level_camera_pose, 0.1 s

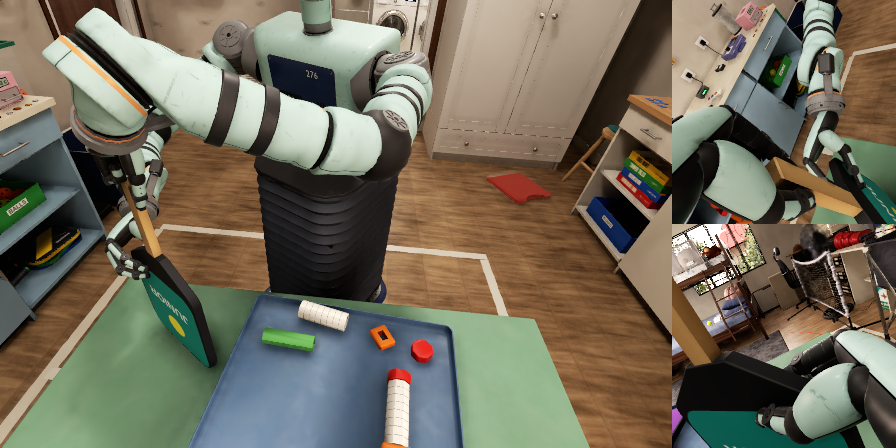R -279 413 400, 74 34 -58, -61 0 -79, 8, tips 14 28 105, 19 48 105, 2 49 105. L -252 267 379, 0 100 0, 80 0 -61, 8, tips 13 -23 104, 14 -50 106, 6 -38 53. Base. Camera 599, 3 62 79, 100 -5 0
R430603350574534442439500421008t500500500i500500500m500500500 L437567345500600500580500439008t500500500i500500500m500500500 B500500500

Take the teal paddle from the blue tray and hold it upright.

R430604350574534442438500421000t503532483i497478489m502488494 L437567345500600500580500439000t501497499i501503499
